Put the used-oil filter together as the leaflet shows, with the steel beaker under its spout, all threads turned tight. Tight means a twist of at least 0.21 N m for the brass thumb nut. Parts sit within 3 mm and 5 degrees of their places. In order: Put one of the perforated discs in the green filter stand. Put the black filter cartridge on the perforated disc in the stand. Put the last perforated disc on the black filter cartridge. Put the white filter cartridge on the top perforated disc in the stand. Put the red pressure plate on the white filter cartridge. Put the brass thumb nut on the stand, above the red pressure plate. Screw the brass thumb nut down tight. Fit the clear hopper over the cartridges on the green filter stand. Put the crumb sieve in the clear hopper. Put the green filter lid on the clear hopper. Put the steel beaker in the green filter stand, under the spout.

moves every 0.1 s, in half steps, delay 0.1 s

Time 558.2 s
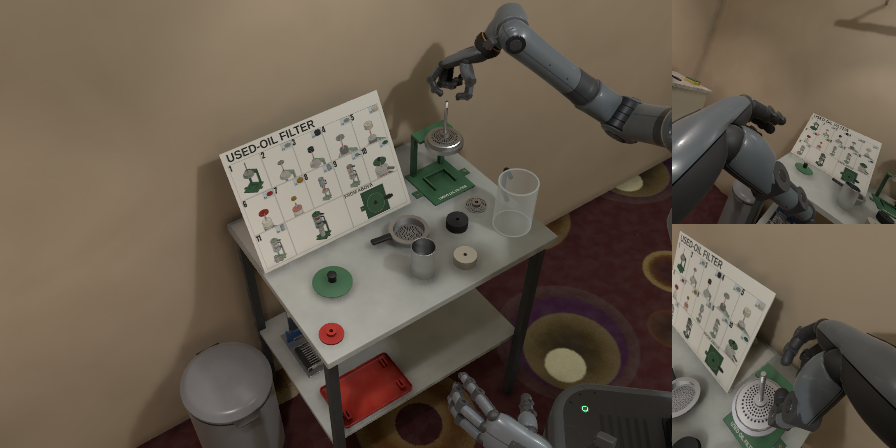C545 R553746596483590461417508555016t517523608i526569609m506544574r487540567e652752576 L552753403492531595593537496096t517513622i529394623m506393625r482393621e663746341

R500460500e500460500 L500460500e500460500
R500470500e503466497 L501470498e501466503
R500486500e503478497 L501486498e500478504
hold
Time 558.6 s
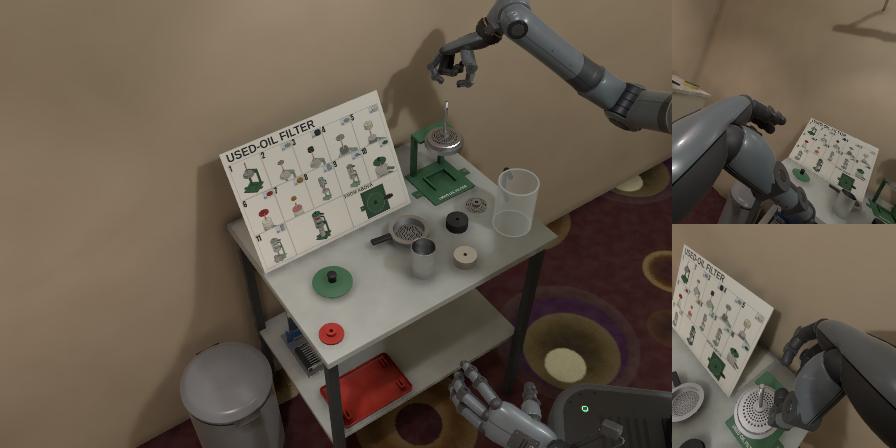C545 R553738596483590461417508555016t517523608i526569609m506544574r487540567e652743576 L552745403492531595593537496096t517513622i529394623m506393625r482393621e663737341

R500500500
R500498500
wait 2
Rt500499503i500503504
Rt500491510i501513512
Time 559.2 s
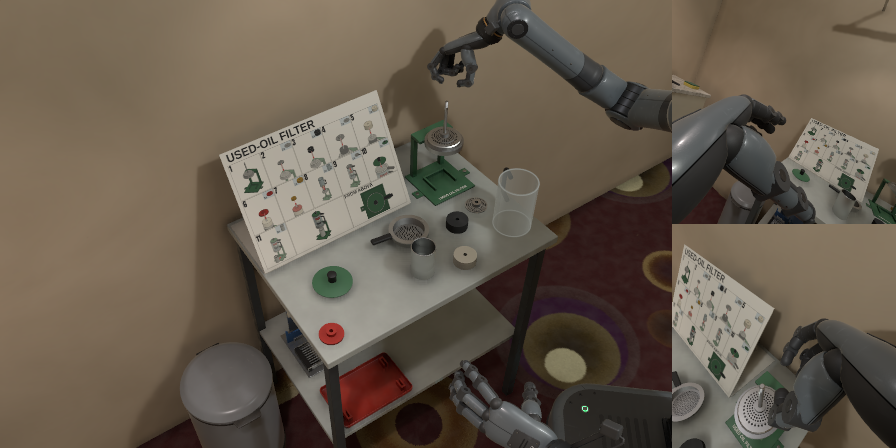C545 R553739596483590461417508555016t517523608i526569609m506544574r487540567e653743576 L552745403492531595593537496096t517513622i529394623m506393625r482393621e663736342

Rt500480515i502526515
Rt500473513i502528511
Rt501475506i502522503
Rt501484500
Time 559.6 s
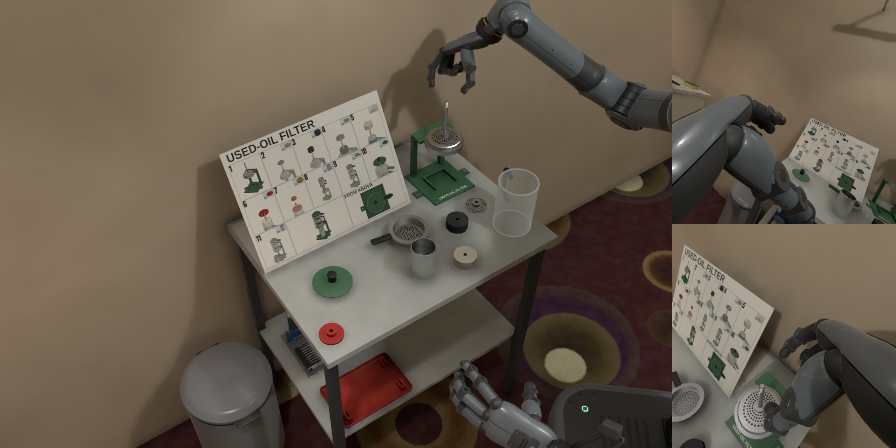C545 R553739596483590461417508555047t516505623i528594625m506544574r487540567e653743576 L552745403492531595593537496096t517513622i529394623m506393625r482393621e663736342

Rt500491498i500504499
hold
Rt500502501i500499501
R496488494500498500500t500509501i499493501
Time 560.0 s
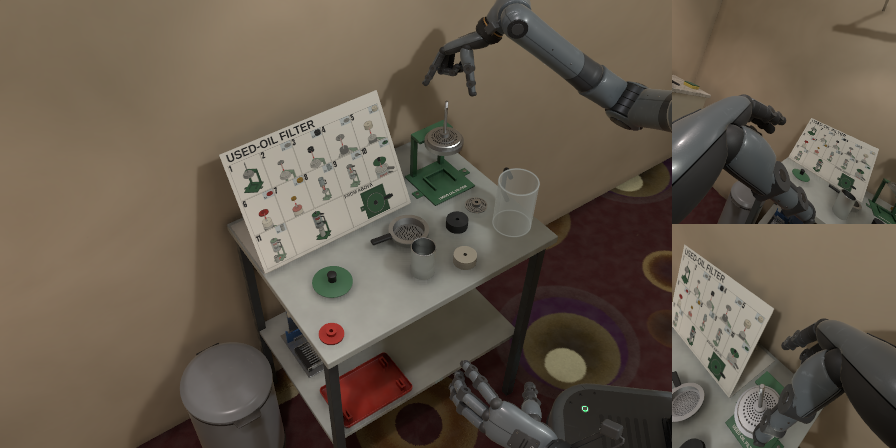C545 R553739596483590461417508555069t517488622i529605624m506544574r487540567e653742576 L552745403492531595593537496096t517513622i529394623m506393625r482393621e663736342

R489478484500494500500t500514501i499489501
R477486464503488499500t500512500i499487500
R464504443504482500500t500504501i500496501r500500499
R462526427504478500500t500502500i500501500r500501500
